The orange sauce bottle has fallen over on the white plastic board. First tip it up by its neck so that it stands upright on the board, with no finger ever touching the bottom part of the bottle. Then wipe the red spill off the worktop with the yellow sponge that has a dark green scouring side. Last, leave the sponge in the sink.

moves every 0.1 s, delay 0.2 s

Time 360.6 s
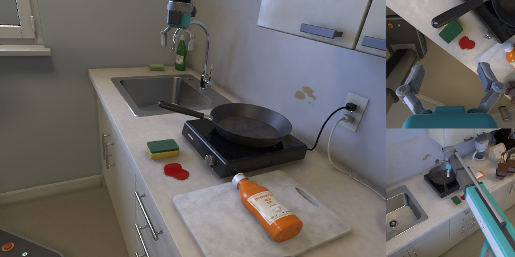C527 R492540458500600500595500468070e467491454

hold
R504500495499498500500
R512500487498495499500
R521500477496491498500
R530499468494488497500
R534499464493486497500
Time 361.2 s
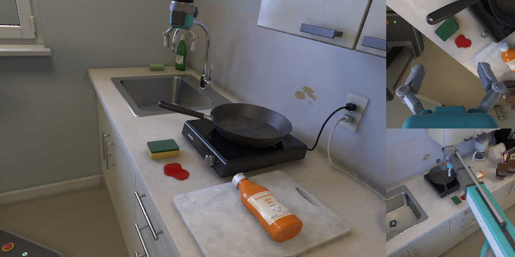C527 R495540454501600498596499473070e469491453

R535499462492485498500
R535498462492485498500
R535498462492485498500
R534497462491485499500
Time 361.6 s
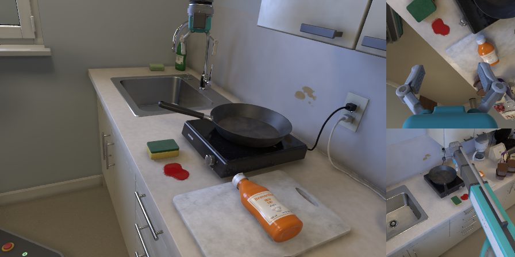C527 R509539438505599488600494494070e480491444

R534497462491485499500
R535497463491486499500
R535496462491486499500
R534496462491486500500
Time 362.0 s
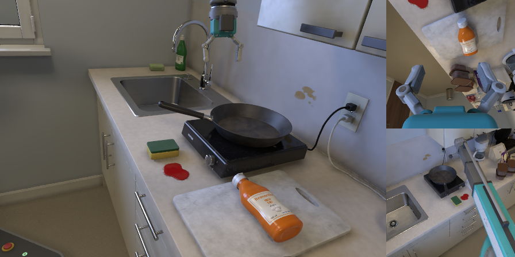C527 R524538422511597478598493518070e493491434

R534495463491486501500
R530495468492488501500
R523496476494491500500
R513497485496494500500
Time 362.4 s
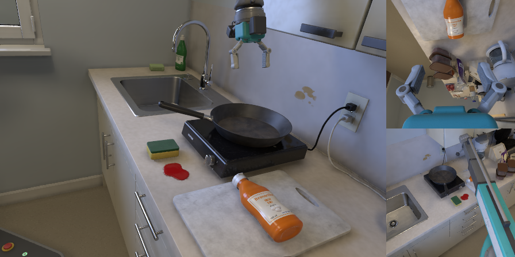C527 R539537405515594468592498538070e505491424

R505498494
hold
hold
R500500500
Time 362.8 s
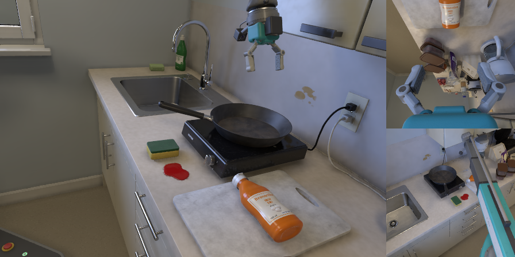C527 R544536400517592465589500545070e511491419

R500502500
R500506500e500506501
R500510501e500511501
R500514500e500515501
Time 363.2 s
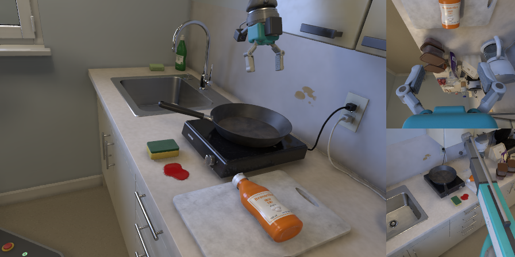C527 R544536400518592465589500545070e511491419

R500518500e500518501
R500522500e500521500
R500525500e501522499
R500528500e501522498
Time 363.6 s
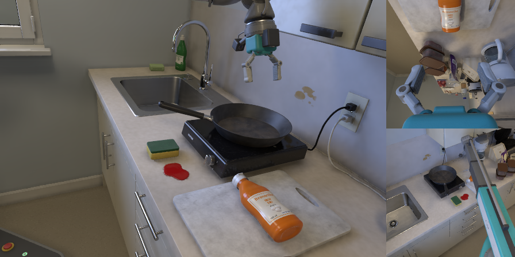C527 R544543400518592465589500545070e511497419

R500528500e501522499
R500528500e501522499
R500527500e500522500
R500528500e500522500
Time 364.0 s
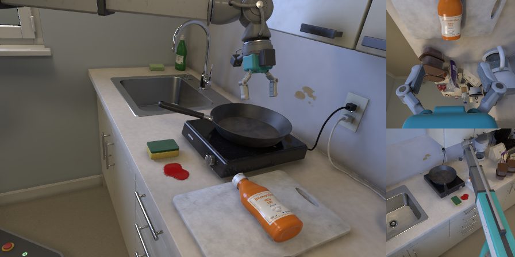C527 R544553400517593466589500545070e511507419

R500528500e500522500
R500527500e500522500
R500527500e500522501
R500527501e500522501
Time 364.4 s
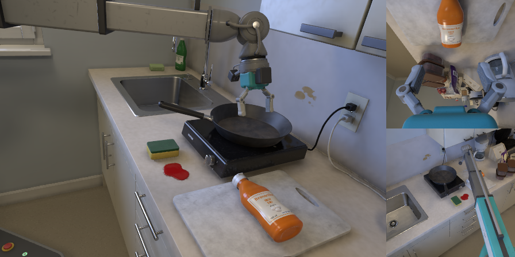C527 R544563400517593467589500545070e511517418

R500527501e500522500
R500528500e500522500
R499528500e500522499
R500528500e500522500
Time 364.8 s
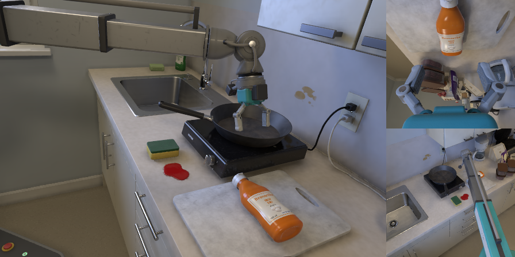C527 R544573400517593466589500545070e511527419

R500528500e500522500
R500527500e500522500
R500527500e500522500
R500526500e500522500
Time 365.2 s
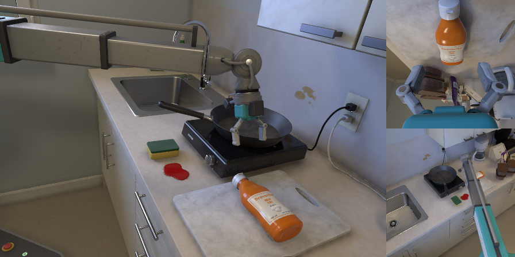C527 R544584400517593467589500545070e511537419

R500527500e500522500
R500528500e500522500
R500527500e500522500
R500528500e500522500
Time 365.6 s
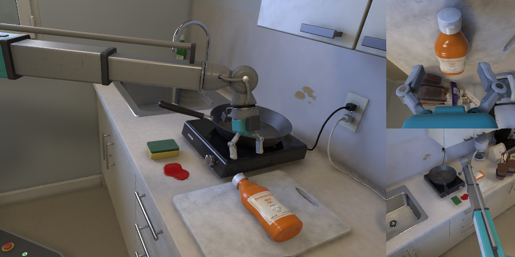C527 R544593400517593466589500545070e511547419

R500527500e500522500
R500527500e500522500
R500527500e500522500
R500525500e500522501
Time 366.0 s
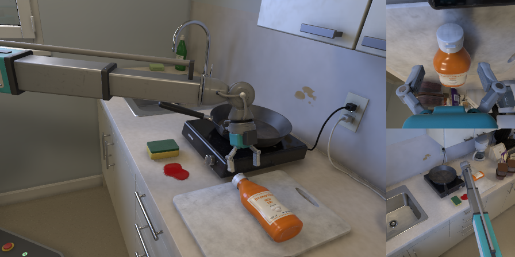C527 R544603400517593466589500545070e511557419

R500522500e499522502
R500517500e499518502
R500510500e500511501
R499504500e500505501
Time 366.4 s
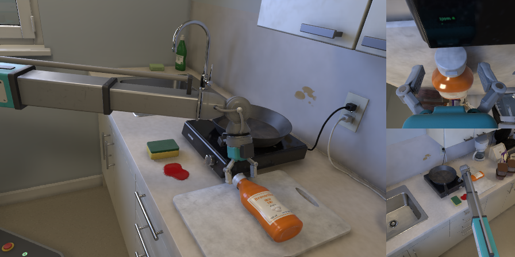C527 R544613400518592465589500545070e511567419

hold
R500500500
hold
hold
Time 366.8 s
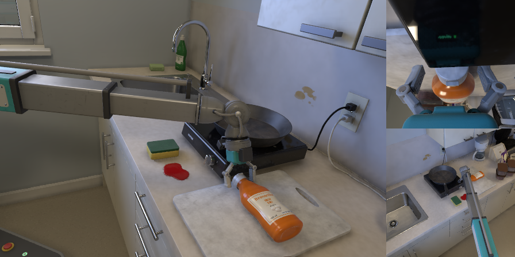C527 R544615400518592465589500545070e510570419

hold
R501499499498501499486
R502499498498501499468
R502499499
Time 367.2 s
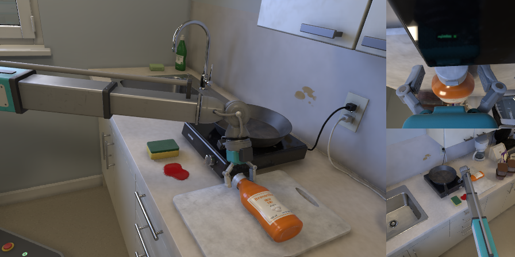C527 R544615400518592465590500544070e511570419

R501499499499500500500
hold
hold
hold
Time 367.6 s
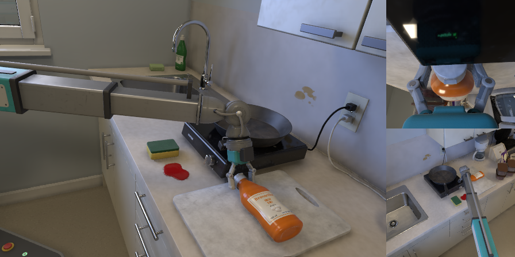C527 R545615399518591463590500544050e511570419

hold
R500500500500500500497
hold
hold
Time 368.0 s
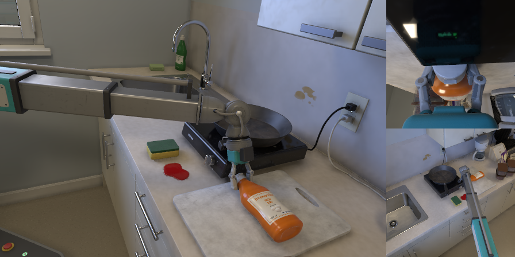C527 R545615399518591463590500544039e511570420

hold
hold
R500498500
R500494500e500494500
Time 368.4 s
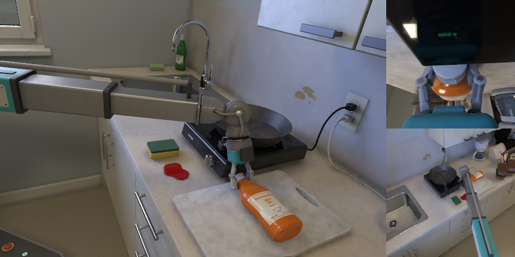C527 R545615399518591463590500544039e511570420

R500487500e500487500
R500479500e499482501
R499474501e499478502
R499470501e498477503
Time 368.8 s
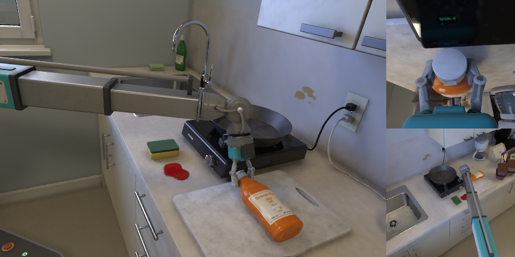C527 R545611399518591463590500544039e511568419

R499470501e498478502
R500471500e499478501
R500471500e500478500
R500472500e500478500
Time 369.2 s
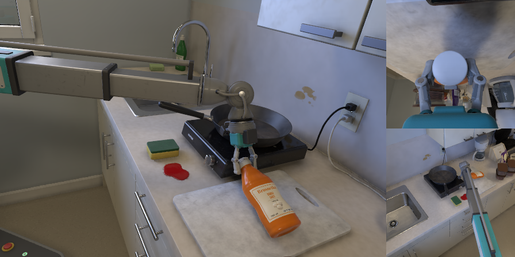C527 R545600399519590461590500544039e511557420

R500472500e499478500
R500471500e499478500
R499471500e499478501
R499472501e499478500
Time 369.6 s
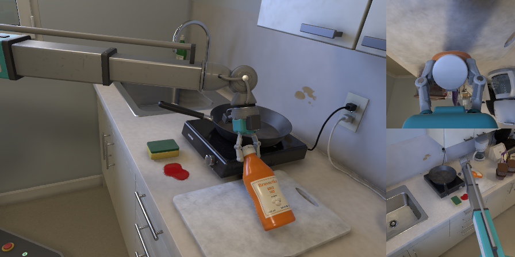C527 R545590399519590461590500544039e511548420

R499474501e500478500
R500479500e501478498
R500486500e501486497
hold
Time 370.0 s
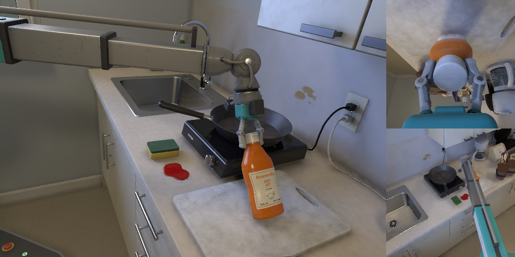C527 R545581399518591462590500544039e511537420

hold
R501499496498500499500
R504497491496500498500
R507496486495500497500
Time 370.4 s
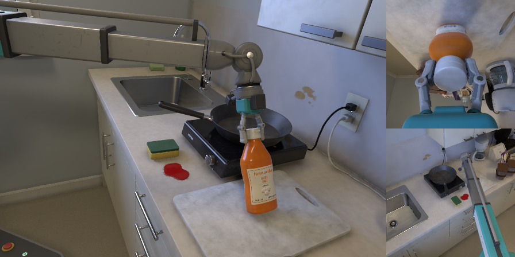C527 R545578399518591462590500544039e511534420

R509495482495500497500
R511496479495500498500
R512496478496500498500
R512497479497500498500
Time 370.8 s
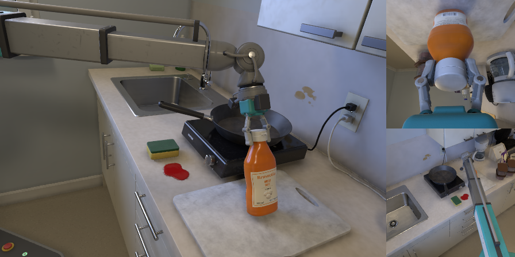C527 R547576393522587456590500544039e512534418

R510498480
R509499481
R508500484
R507500488
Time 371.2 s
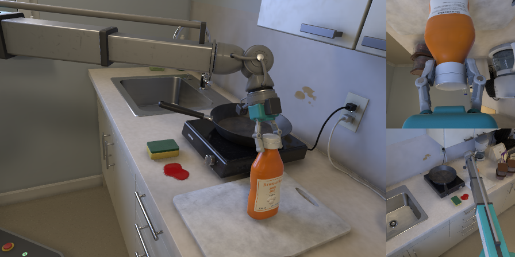C527 R552575385523585453590500544039e515534411

R505501490
R504501493500500500500
R502501496
R501501498
